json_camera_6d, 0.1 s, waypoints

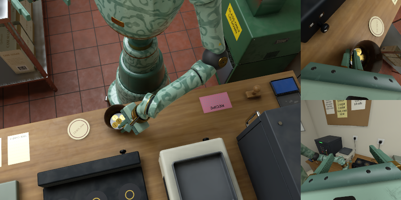R -282 -254 755, 64 73 -24, -74 49 -46, 110. L -111 113 1109, -55 45 70, -56 -83 8, 9. Camera 1100, 0 -40 -92
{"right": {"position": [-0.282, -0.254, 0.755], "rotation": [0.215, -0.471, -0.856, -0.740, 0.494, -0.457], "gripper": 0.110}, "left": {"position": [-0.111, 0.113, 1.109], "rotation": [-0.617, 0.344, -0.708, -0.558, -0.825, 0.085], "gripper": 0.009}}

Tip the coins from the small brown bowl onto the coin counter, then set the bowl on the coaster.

{"right": {"position": [-0.282, -0.254, 0.755], "rotation": [0.215, -0.471, -0.856, -0.740, 0.493, -0.457], "gripper": 0.110}, "left": {"position": [-0.110, 0.102, 1.084], "rotation": [-0.616, 0.346, -0.708, -0.560, -0.824, 0.084], "gripper": 0.000}}
